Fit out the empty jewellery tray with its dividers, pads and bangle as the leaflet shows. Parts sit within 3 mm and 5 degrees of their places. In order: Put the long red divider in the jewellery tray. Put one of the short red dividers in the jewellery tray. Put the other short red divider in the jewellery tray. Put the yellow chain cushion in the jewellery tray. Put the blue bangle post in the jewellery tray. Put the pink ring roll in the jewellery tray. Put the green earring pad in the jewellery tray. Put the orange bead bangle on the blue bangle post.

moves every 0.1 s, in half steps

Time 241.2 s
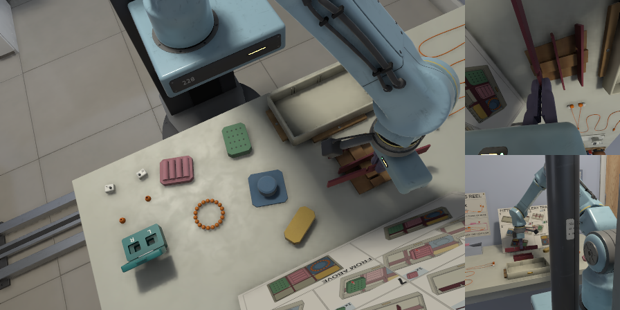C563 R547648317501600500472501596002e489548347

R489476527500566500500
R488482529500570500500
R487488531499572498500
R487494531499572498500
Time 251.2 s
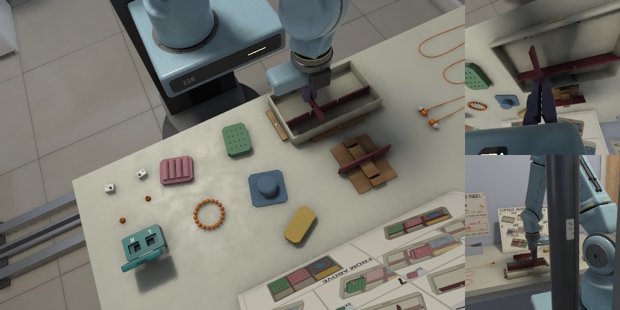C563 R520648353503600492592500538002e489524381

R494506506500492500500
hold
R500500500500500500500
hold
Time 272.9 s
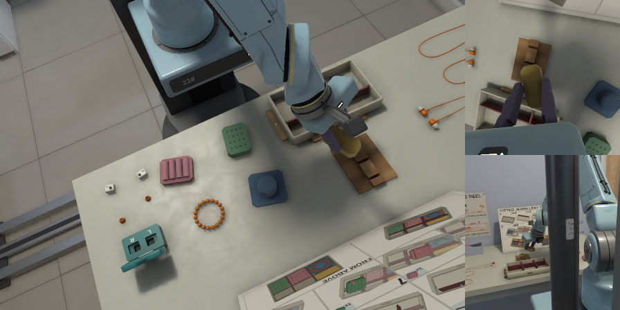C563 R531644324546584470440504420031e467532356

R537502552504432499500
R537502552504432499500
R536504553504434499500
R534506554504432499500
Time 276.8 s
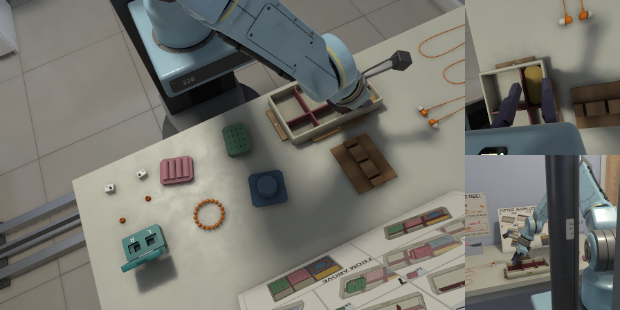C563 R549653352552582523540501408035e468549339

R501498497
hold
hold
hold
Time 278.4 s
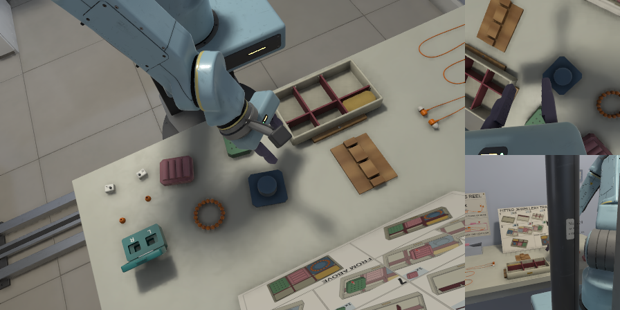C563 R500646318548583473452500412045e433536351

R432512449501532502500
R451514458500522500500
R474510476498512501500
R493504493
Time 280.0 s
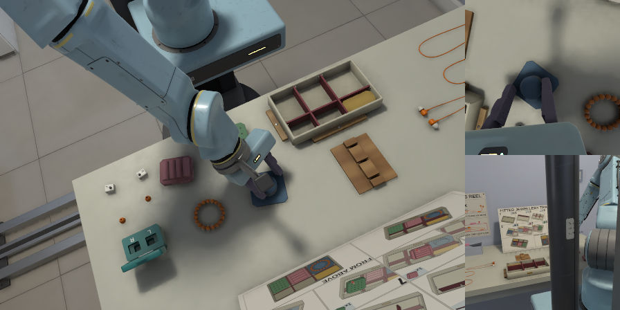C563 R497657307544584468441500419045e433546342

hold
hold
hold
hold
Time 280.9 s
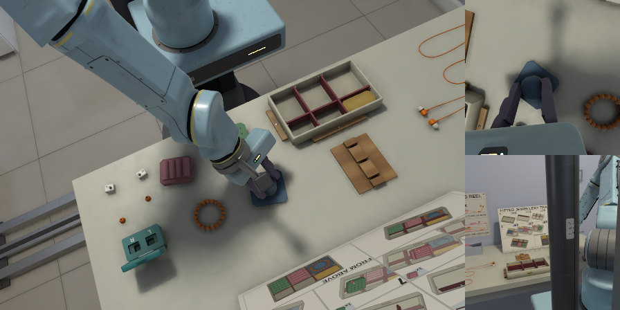C563 R497657307544584468441500419034e433544343

R528440534498494501500
R547452555498492501500
R558466572498490501500
R561480577497488502500
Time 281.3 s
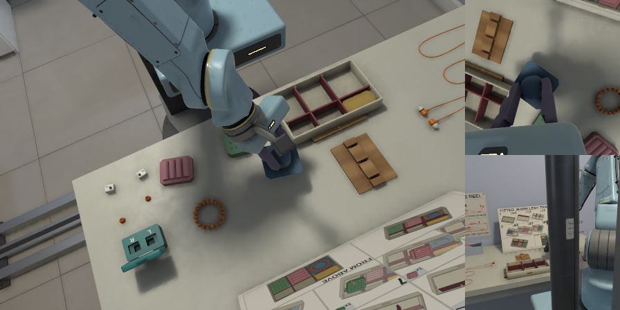C563 R506644319546583469445499416034e440534353

R563490576497488502500
R564494578498488501500
R562498579498490501500
R563502580498488501500
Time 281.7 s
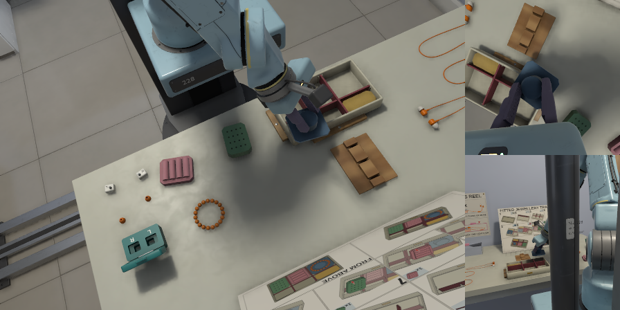C563 R519643335547583471452496412034e453530356

R563502580498488501500
R565504579498488501500
R564506578498490501500
R558510572497492499500
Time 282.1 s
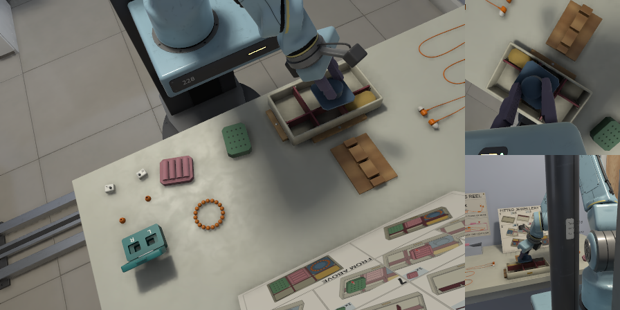C563 R533644353548584474460495408034e468530358

R546516561497492499500
R532520541
R516512521
hold
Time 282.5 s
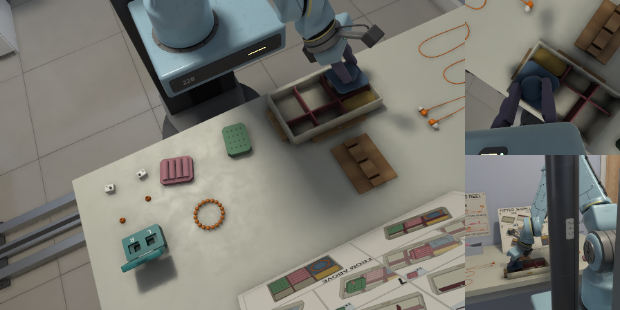C563 R540647362550583475463493407034e478533358

hold
hold
R500502500
R498504501500498500500
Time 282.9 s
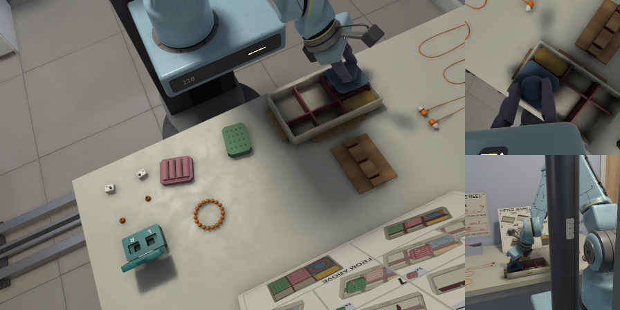C563 R540647362550583475464494407034e478534358

R497508502
R497510502501498502500
R500508500
R502506503500500500500
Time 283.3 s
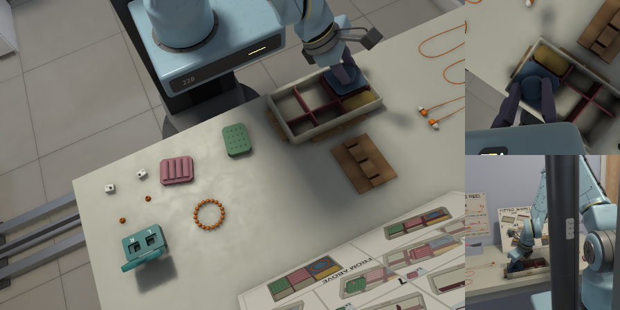C563 R540649363549584476465494407034e479535356

R502504506
R501506504503500498500
R500506500508500497500
R501508497508500497500
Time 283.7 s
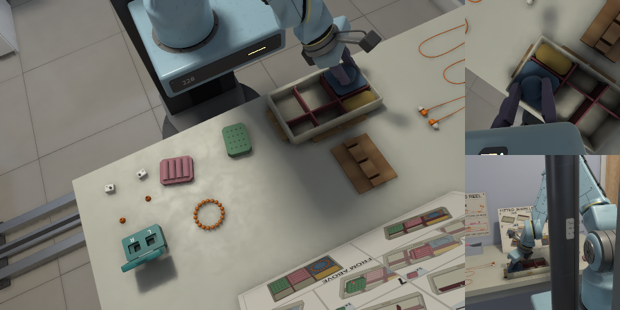C563 R540650363550584478464496407034e478537354

R499508498508500497500
R499510498
R499510498
R500512500
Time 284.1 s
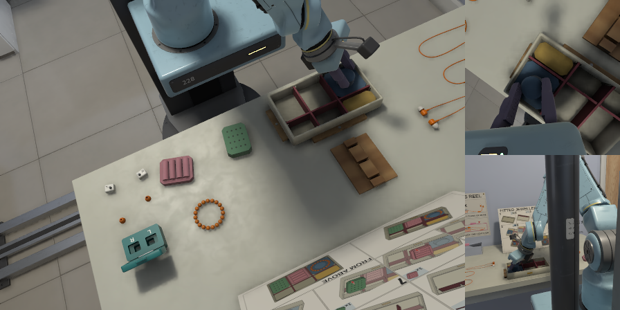C563 R540652363551584481464500407034e477540350

R500512500
R500510500
R500510500
R500512500
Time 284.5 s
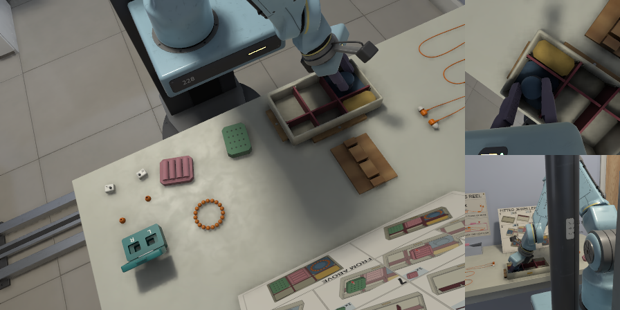C563 R540655363551584481464500407034e478542348

R500512500
R500508500
hold
R500500500
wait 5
R500500500500500500510
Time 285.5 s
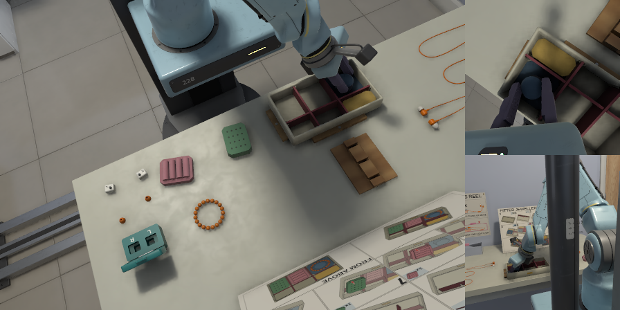C563 R540656363551584481464500407034e479544346

R500500500500500500505
hold
hold
hold
hold
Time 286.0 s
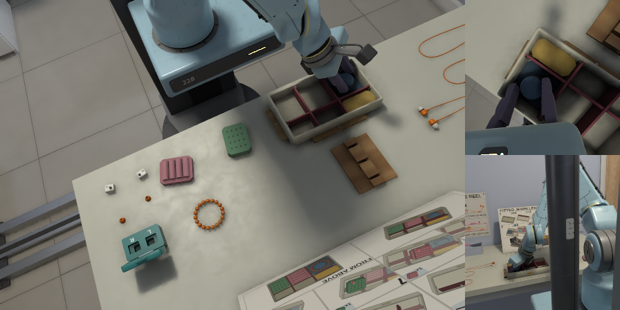C563 R540656363551584481464500407039e479544346

R496472498500498500500
R489446491500494500500
R464444471500486500500
R441460451500478500526
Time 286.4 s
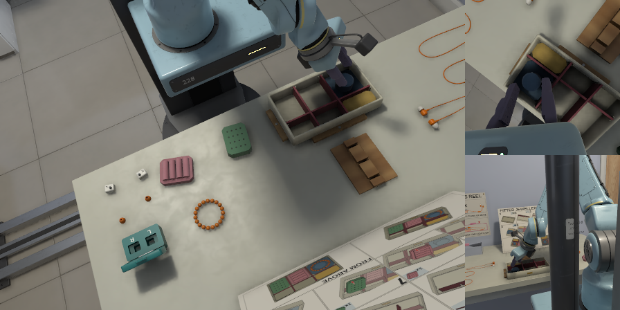C563 R537647360552584483469500405039e470535353

R423478443500472500500
R419490444500470500500
R415500444500470500500
R412504448500472500500
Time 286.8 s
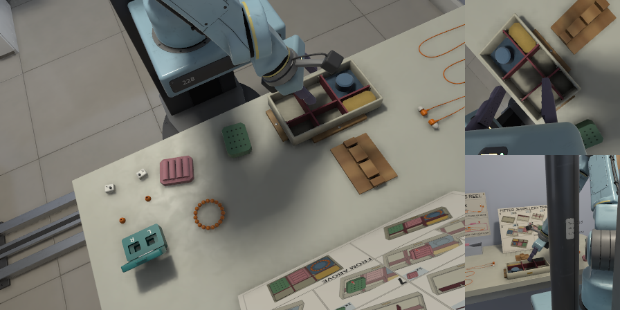C563 R519644348555584495491500400065e445534351

R412508455500474500500
R414510461500476500500
R430514467500482500500
R450518476500488500500
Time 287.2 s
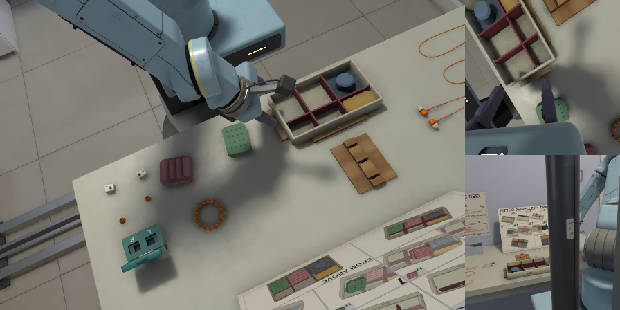C563 R501646339555583504509500400065e425539351

R476514485501494502500
hold
R500500500
hold
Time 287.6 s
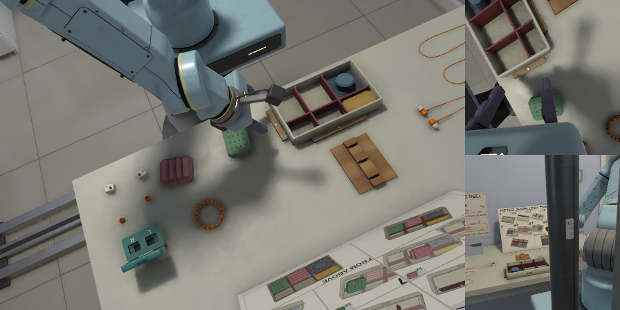C563 R498648337554584506511500401065e423541350

R500500500 B500499500
B500493500
B500481500
B500468500
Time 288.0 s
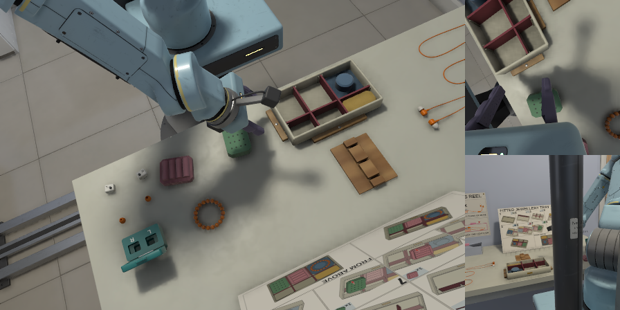C563 R495648336554584506511500401065e420540349

B500456500
B500447501
B500442501
B500440500
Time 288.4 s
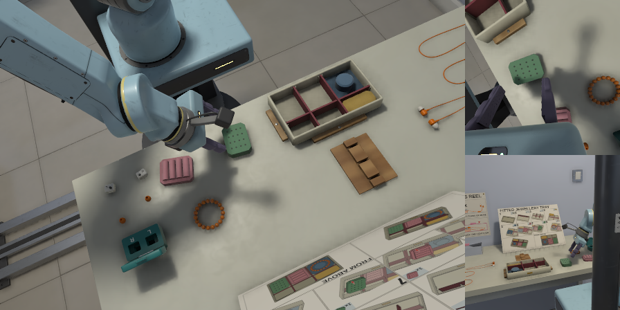C563 R475648327554584506511500401065e400540340

B500441500
B500445501
B500453501
B500464500
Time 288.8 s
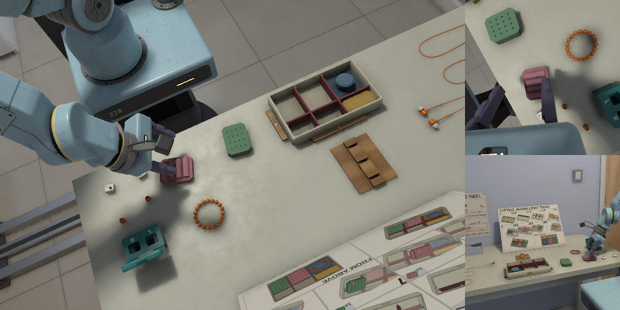C563 R453648317554584506511500401065e378541330

B500476500
B500489500
hold
hold
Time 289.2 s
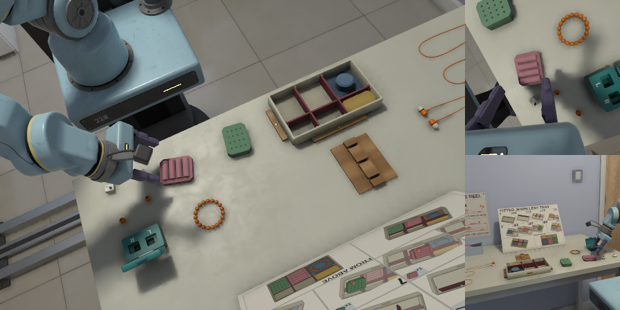C563 R448648315554584506512500401065e372541327

hold
hold
hold
R517524501
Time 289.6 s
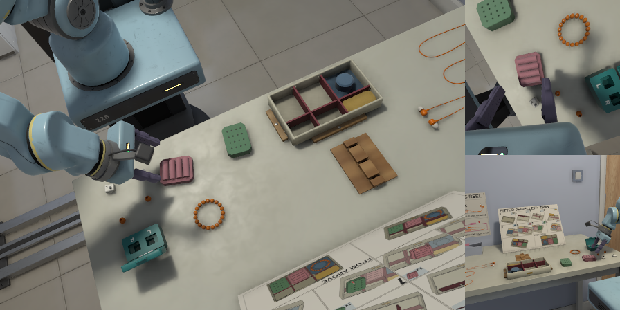C563 R448649315554584506511500401065e372540327

R533546502500498500500
R536550503
R527538504
R515524504
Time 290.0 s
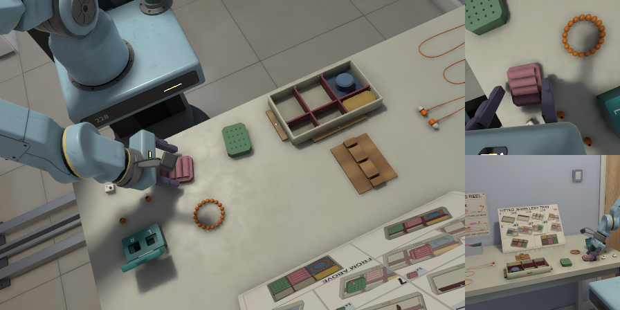C563 R454657316554584507512500401065e380548318

R505510504
hold
hold
R500500500500500500484
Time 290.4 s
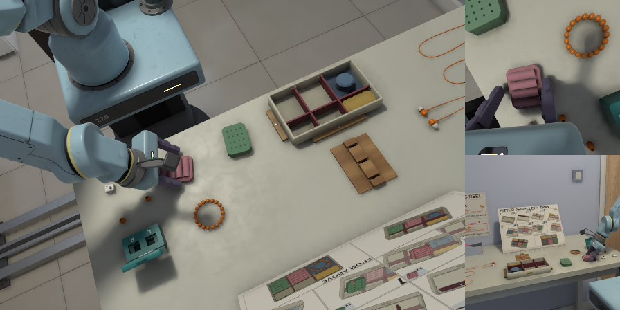C563 R455659316554584507512500401065e380549317

hold
hold
hold
hold
hold
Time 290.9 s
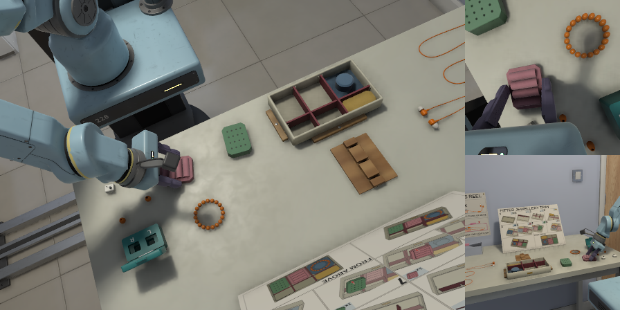C563 R455659316554584507512500401055e380549317

R500498500500500500493
R500498500500500500504
R500500500
hold
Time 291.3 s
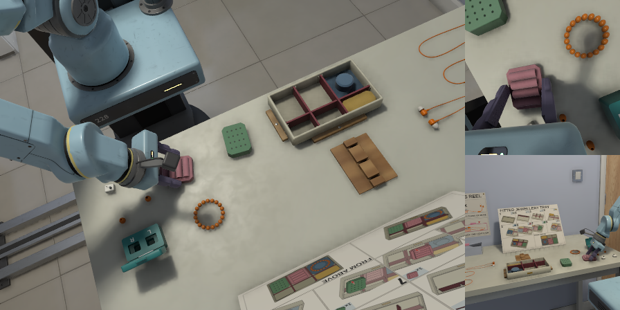C563 R455659316554584507512500401055e380549317

hold
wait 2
R507470503500506500500
R518442509500516500500
R548440525502528499500
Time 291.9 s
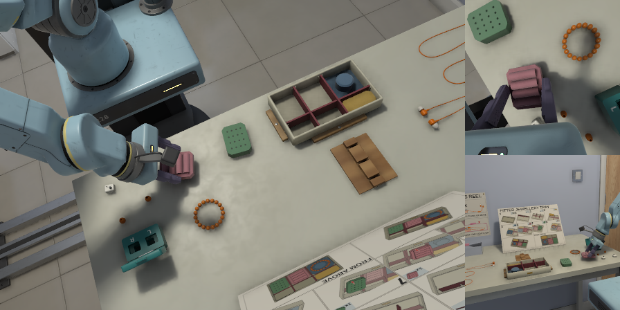C563 R456654316554584505509500400055e382543322

R578456537502538496500
R592470544502544496500
R594482550502548496500
R590492548502548496500e620484521
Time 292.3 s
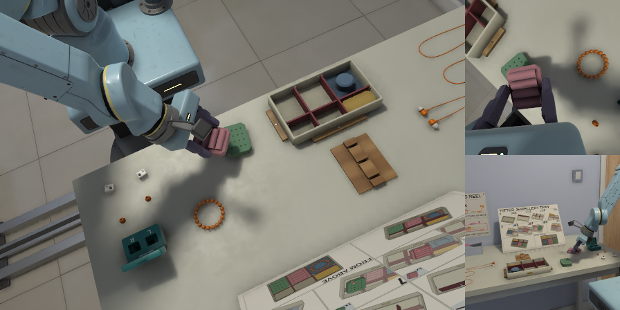C563 R475645326555583488475503403055e400536326

R585496549501548497500e624488528
R581496549501546497500e617498528
R576500548501546497500e610506525
R573502548501544497500
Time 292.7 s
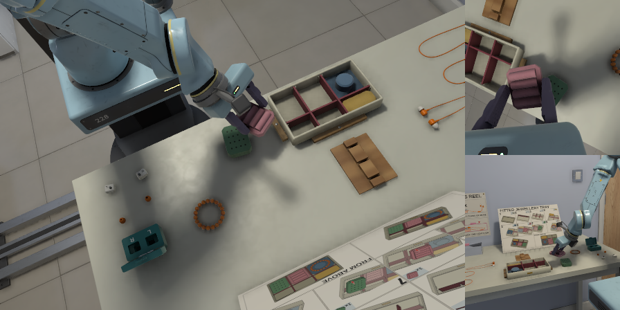C563 R492645336549582470443504418055e426535332

R573504552501544497500
R574504554499544496500
R574506556499544496500
R576508560499544496500e602526562
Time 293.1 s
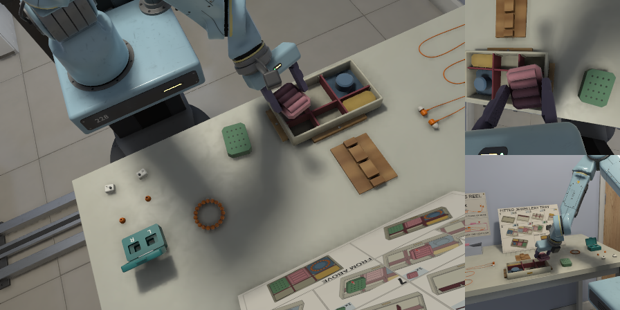C563 R508646348539580455419507442055e449538344

R564514553499536498500e585532549
R548520540499526498500
R527516523
R511508509500504500500
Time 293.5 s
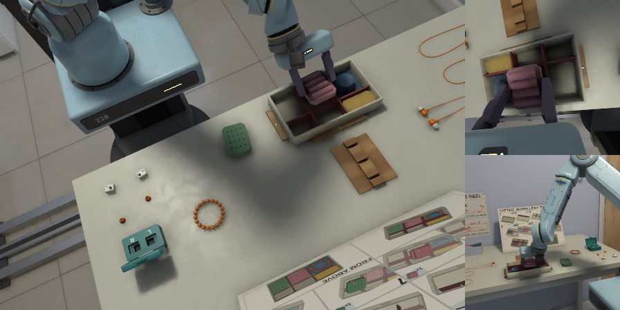C563 R518649357530580448409507458055e464544352

hold
R500500500
hold
R497502499
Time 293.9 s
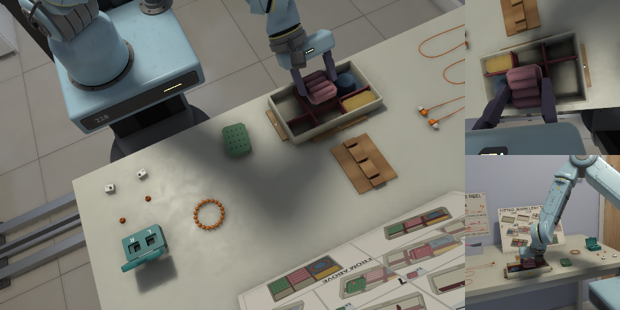C563 R519649357530580447409507459055e464544352

R497506499
R497510499
R498512501
R497508502
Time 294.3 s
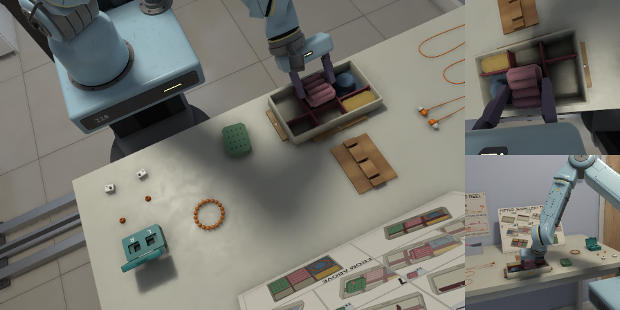C563 R518651357530580447409507459055e465545352

R494504502
R496502501501500504500
R500504500502500511500
R500506500504500514500
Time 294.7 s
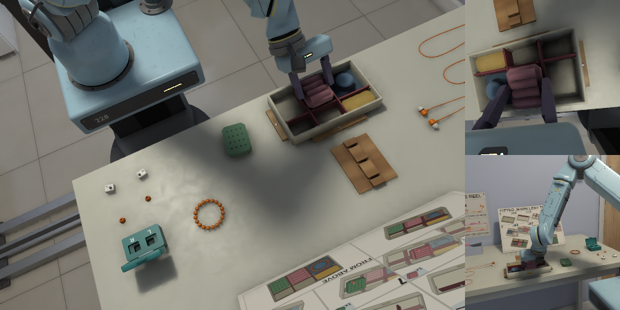C563 R518652357526582448409503459055e466546352

R500504500505500511500
R502502499
R502504499501500502500
hold
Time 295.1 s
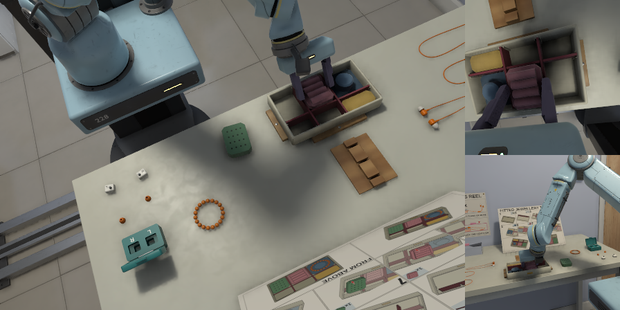C563 R518653357523584450409500459055e466546351

hold
R500502500498500501510
R500502500498500501504
hold
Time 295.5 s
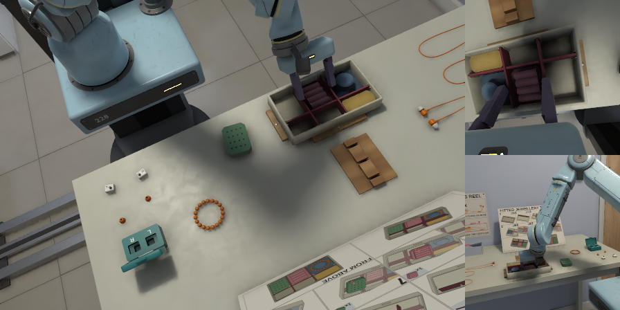C563 R518653357522583449409500459059e466546352

hold
R500500500
R499500498
R497498499
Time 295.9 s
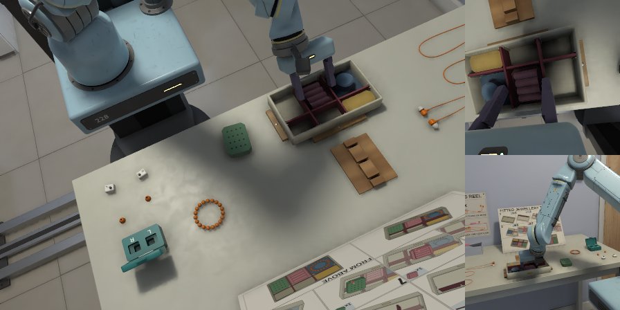C563 R518653357522583449409499459059e466546352

hold
hold
R498496497
R486474493500502500500
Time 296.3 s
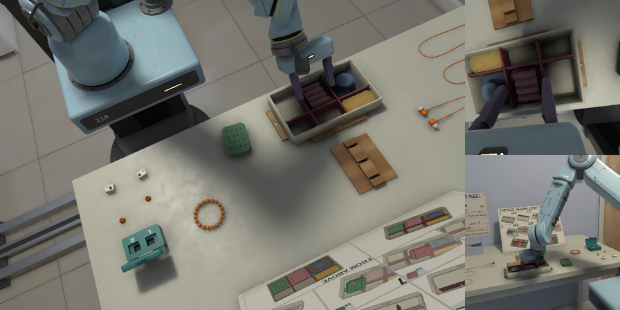C563 R517652357522583449409499459059e466546352

R469454487502504499500e454460500
R442458474500508500500e441454494
R417476459501512502500e437458492
R402490455500512500500e438462491
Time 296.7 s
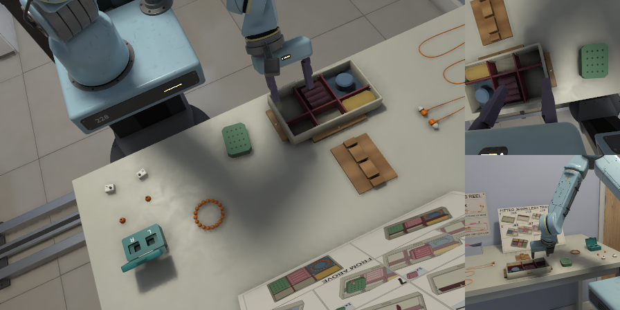C563 R503644350519584448406500465059e454537351

R402500455500512500500e446472488
R402506455501514502500e448478484
R405508455500512500500e452484482
R420512462500508500500e463492481
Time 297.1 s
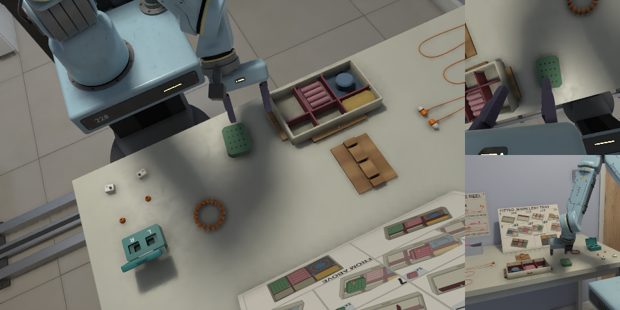C563 R482645340515583447404500473059e442531348

R439514471501506502500e475500481
R464510483e487502487
Re495502496
hold
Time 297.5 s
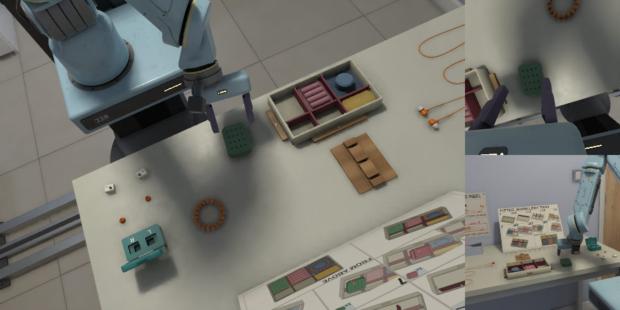C563 R476647337513584447403500475059e438531345

hold
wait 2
R503500501
hold
hold
